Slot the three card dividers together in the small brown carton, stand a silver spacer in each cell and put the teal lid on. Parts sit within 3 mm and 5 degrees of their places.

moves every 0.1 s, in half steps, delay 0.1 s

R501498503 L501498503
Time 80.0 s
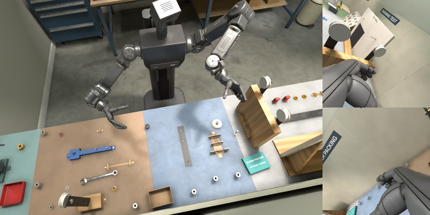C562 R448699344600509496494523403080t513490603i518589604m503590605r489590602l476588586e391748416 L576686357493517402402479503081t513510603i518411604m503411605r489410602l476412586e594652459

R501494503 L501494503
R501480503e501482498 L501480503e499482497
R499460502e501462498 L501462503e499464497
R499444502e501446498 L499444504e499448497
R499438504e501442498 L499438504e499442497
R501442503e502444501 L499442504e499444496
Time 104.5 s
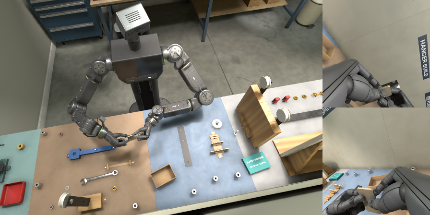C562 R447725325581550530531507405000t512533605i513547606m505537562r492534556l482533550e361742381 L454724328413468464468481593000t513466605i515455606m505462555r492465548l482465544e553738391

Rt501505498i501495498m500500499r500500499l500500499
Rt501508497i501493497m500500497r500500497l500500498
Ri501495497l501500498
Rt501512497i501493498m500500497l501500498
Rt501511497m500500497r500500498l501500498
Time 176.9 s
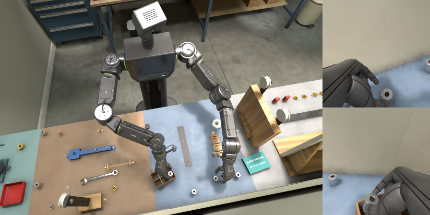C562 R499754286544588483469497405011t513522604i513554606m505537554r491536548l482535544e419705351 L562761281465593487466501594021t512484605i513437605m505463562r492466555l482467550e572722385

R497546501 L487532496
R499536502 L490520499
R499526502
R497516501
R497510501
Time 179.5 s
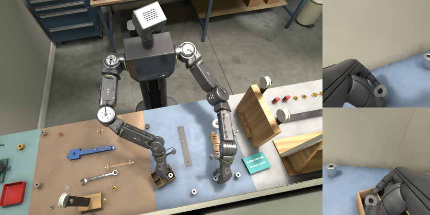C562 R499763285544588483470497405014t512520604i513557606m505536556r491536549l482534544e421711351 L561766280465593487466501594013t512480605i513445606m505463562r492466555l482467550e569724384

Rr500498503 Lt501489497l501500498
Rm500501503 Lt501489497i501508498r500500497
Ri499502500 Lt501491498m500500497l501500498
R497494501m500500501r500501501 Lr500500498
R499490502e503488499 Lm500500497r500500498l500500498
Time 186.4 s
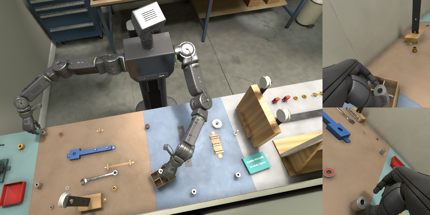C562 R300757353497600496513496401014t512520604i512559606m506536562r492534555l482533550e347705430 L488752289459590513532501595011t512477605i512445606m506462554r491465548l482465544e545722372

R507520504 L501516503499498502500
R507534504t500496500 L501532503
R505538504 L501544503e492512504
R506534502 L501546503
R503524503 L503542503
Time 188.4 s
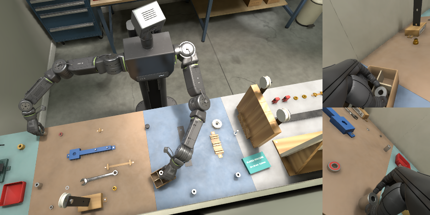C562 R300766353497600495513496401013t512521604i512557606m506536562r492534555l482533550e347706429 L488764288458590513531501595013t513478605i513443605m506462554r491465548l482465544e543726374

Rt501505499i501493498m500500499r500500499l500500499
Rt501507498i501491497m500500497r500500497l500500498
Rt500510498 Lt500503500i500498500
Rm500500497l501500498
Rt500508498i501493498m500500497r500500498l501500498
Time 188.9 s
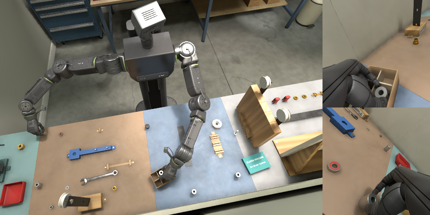C562 R300766353497600496513496401011t513521604i513554605m506536560r492534553l482533548e347706429 L488764288458590513531501595015t512479604i513442605m506462554r491465548l482465544e543726374

Rt501505499i501495499r500500498 L501494504t500503500
Rr500501498 L501488504
Rl500501499 L501482504t501503500i499498500
Rt500505499 L503476503
L503474503i500501500
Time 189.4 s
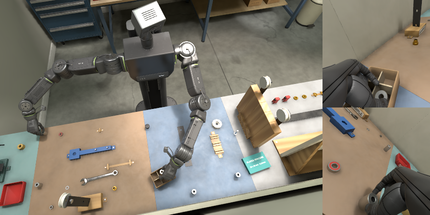C562 R300766353497600495513496401011t513521604i513555606m506536557r492534551l483533546e347706429 L487762289458590513531501595018t512481604i512440605m506462554r491465548l482465544e543726374

L503474503m500500501r500500501l500500501
L501478503t500498500m500501504r500500503l500501503
L501484503i500501500m500500505
Lm500500505r500500503l501502504
Lm500500504
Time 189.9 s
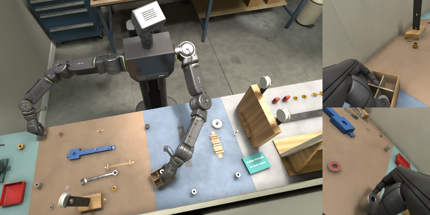C562 R300766353497600495513496401011t513521604i513555606m506536557r492535550l482534546e347706429 L488758289458590513531501595017t513481604i512441605m506463557r491465551l482466546e544724373

Lt500499500m500501503r500500502
Lm499501502l500500502
Lr500500502
R501496503 L503496503m500500501
R501488503 L508490502500498500500r500501501
R504480501 L516482503500496500500
R510460501 L539476502500490500500
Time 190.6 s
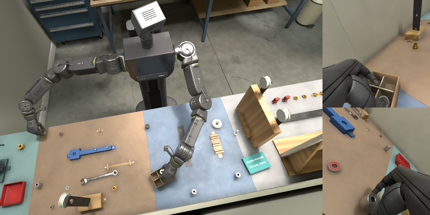C562 R300765353497600495513496401011t513521604i513555606m506536557r492535550l482534546e347706429 L488757289458590513531501595015t513480604i512441605m505464562r491465555l482467550e545724373

R521442498500498500500 L564474504501482498500r500501501
R545430491500494500500 L597480504501472498500
R571430483500488500500e502496528 L623490503501464498500
R599440473500484500500 L642498503501458498500
R620450465501480498500t501507499i500493498 L648504503501456498500
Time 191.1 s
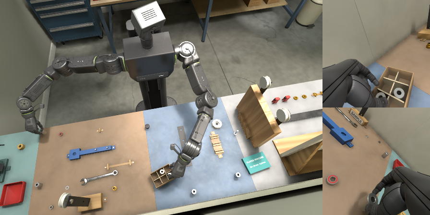C562 R306756351498600496516496401011t513521604i513555606m506536557r492535550l482534546e347705433 L501753288458590507518500598015t513480604i512441605m506464562r492466555l482467550e555724377

R634464461503478499500i501492498m500501499 L650504504501456498500e575500541
R641472459503476499500t501508498i501491498r500501499l500500499 L648504503501456496500e568496538
R643482460501476498500t501509498m500501498 L648504503501458496500e561494538
R646488458501476496500r500501498 L650504504501456496500e554494536
R646492458501476496500l500501499 L650502504499456496500e548492534
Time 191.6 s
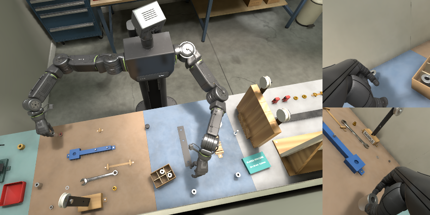C562 R331748343498600497530497405011t513522604i513554606m506537556r492535550l482534545e348704436 L531755288459591495487500599015t513480604i512441605m506464562r492466556l482467550e570724385

R646496458501476496500 L650502504499456497500e541492530
R646498458501476496500 L648500503499456497500e534490525
R647498459501476496500 L648500503501456496500e527488521
R646498458501476496500 L648502503501456496500e520486515
R646498458501476496500 L646504503501456496500e516484509
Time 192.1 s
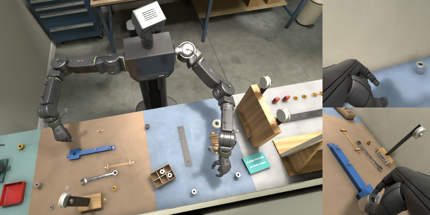C562 R360748335500600498545498411011t513522604i513554606m506537555r492536548l482535544e347702430 L561755288464592483458500591015t513480604i512441605m506464562r492466556l482467550e579722391

R646498458501476496500 L638508502499458496500
R646498458501476496500 L627512503499462496500
R646498458501476496500 L600512503499470497500
R646498458501476498500 L570508504499480497500
R645500460501478498500 L539504502501488498500
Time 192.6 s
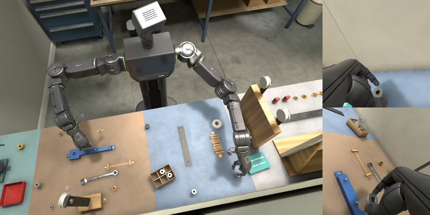C562 R389748326502600499559498419011t513522604i513554606m506537555r492536548l482535544e348699413 L588757288472592475435501576015t513480604i512441605m506464562r492466556l482467550e581720393

R645498460501478498500
R643498460501478496500
R643498460501476496500e557486388
R644498458501476496500
R644496458499476497500
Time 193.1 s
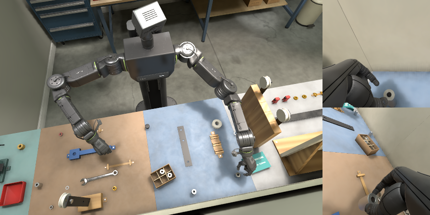C562 R418748317503600501571498430011t513522604i513554606m506537555r492536548l482535544e355698392 L593758287474593474431501572015t513480604i512441605m506464562r492466556l482467550e580720392

R644498458499478497500
R643498460499478497500
R643498460501476498500e603498401
R644498458501476498500e611498407
R644502458501476498500e620502414
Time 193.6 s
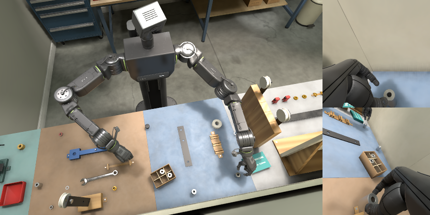C562 R447748308504600503582498442011t513522604i513554606m506537555r492536548l482535544e372696370 L593758287474593474431501572015t513480604i512441605m506464562r492466556l482467550e580719392

R644504458499478496500
R644508458499478496500
R639512458499478496500
R632514460499478497500
R620512465499480497500 L499498504
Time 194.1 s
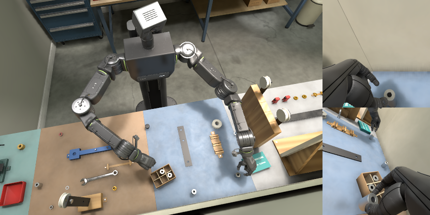C562 R477749299505600505590497457011t513522604i513554606m506537555r492536548l482535544e397699355 L593758287474593474431501572015t513480604i512441605m506464562r492466556l482467550e581720392

R595510473499486497500
R565506481499490497500
R535502490
hold
hold
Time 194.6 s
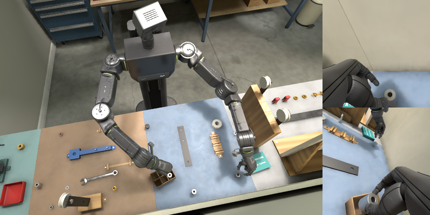C562 R495752294506600506594496466011t513522604i513554606m506537555r492536548l482535544e418703350 L594758288474593474431501572015t513480604i512441605m506464562r492466556l482467550e581720392

hold
hold
hold
hold
L495496503
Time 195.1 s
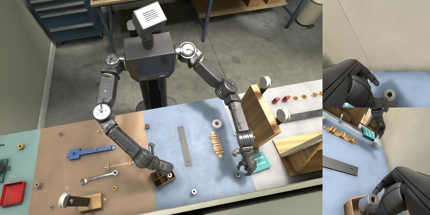C562 R496752293506600505594496466011t513522604i513554606m506537555r492536548l482535544e419704350 L594758288474593474431501572015t513480604i512441605m506464562r492466556l482467550e581720392

R493498502
L493496502
hold
hold
hold
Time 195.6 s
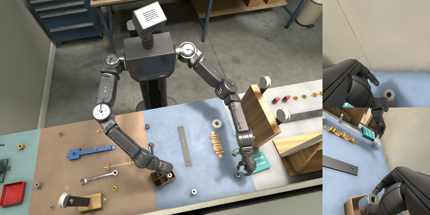C562 R495752293506600505594496466011t513522604i513554606m506537555r492536548l482535544e419704350 L593758287474593474431501572015t513480604i512441605m506464562r492466556l482467550e581720392

R497506501e511498497 L496510501t500502500i500499500
R497516501 L493522496498500499500t500504500i500496500
R500530500 L490534491
R499542502502500501500 L489540488
R499544502 L488534490
